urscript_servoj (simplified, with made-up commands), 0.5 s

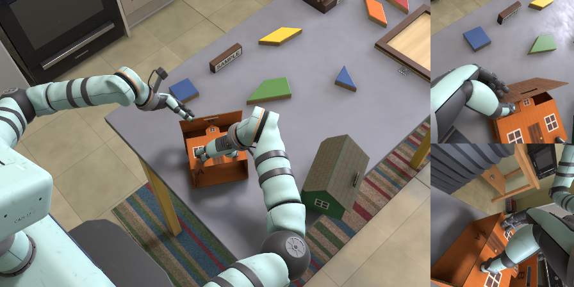R joints 67 23 -60 70 -101 89 58, 453 36 125, 17 23 -96, -76 65 2, 70, tips 12 -2 104, 18 81 106, 4 81 105. L joints 33 53 -33 115 77 -86 159, 480 164 153, 27 -81 -52, -45 -59 67, 19, tips 12 -23 104, 18 -56 106, 3 -55 105. Torso joints 408. Base. Camera 77 -411 1115, 34 41 -85, 69 -72 -7
right: servoj([1.1706, 0.4096, -1.0398, 1.2210, -1.7546, 1.5572, 1.0169])
right: rq_move(33)
right: set_thumb([0.012, -0.002, 0.104])
right: set_index([0.018, 0.081, 0.106])
right: set_middle([0.004, 0.081, 0.105])
left: servoj([0.5814, 0.9164, -0.5807, 2.0127, 1.3405, -1.4940, 2.7812])
left: rq_move(194)
left: set_thumb([0.012, -0.023, 0.104])
left: set_index([0.018, -0.056, 0.106])
left: set_middle([0.003, -0.055, 0.105])
set_torso([0.408])
set_base([0.000, 0.000, 0.0000])

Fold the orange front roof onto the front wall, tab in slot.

right: servoj([1.1680, 0.4048, -1.0473, 1.2166, -1.7661, 1.5468, 1.0200])
right: rq_move(40)
right: set_thumb([0.015, -0.002, 0.105])
right: set_index([0.019, 0.077, 0.106])
right: set_middle([0.004, 0.080, 0.105])
left: servoj([0.5626, 0.8851, -0.6248, 2.0534, 1.2030, -1.5227, 2.8347])
left: rq_move(196)
left: set_thumb([0.012, -0.023, 0.105])
left: set_middle([0.004, -0.054, 0.105])
